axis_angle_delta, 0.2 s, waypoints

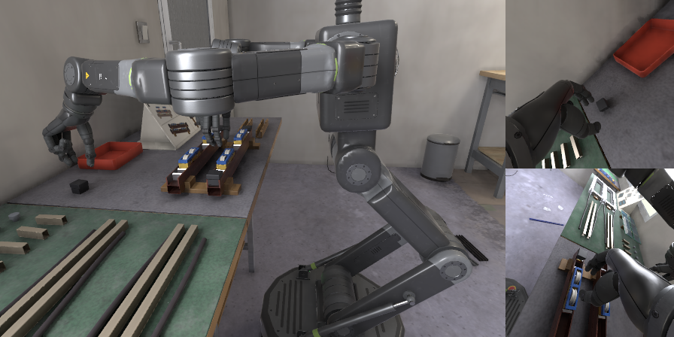R 328 169 970, -5 0 -100, 21 98 -1, 40, tips 15 19 125, 24 74 126, 6 74 126, -10 40 65, -21 39 59. L 650 284 944, -1 -1 -100, -98 18 1, 43, tips 15 -18 125, 23 -76 125, 6 -75 125, -10 -40 66, -21 -39 60. Base. Camera 125 901 1196, 15 -91 -38, -99 -15 -3

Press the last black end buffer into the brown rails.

right position: 0.2 -5.7 1.3; rotation: -0.08 -0.02 -1.00 6.7; gripper: 4.0; thumb: 0.0 0.0 0.0; index: 0.0 -0.1 0.0; middle: 0.0 0.0 0.0; ring: 0.0 0.1 0.0; little: 0.0 0.0 0.0
left position: 3.0 -1.2 -2.3; rotation: 0.09 -0.93 0.36 0.7; gripper: 4.3; thumb: 0.0 0.0 0.0; index: 0.0 0.1 0.0; middle: 0.0 0.1 0.0; ring: 0.0 0.0 -0.1; little: 0.1 0.0 0.0
base: 0.0 0.0 0.0
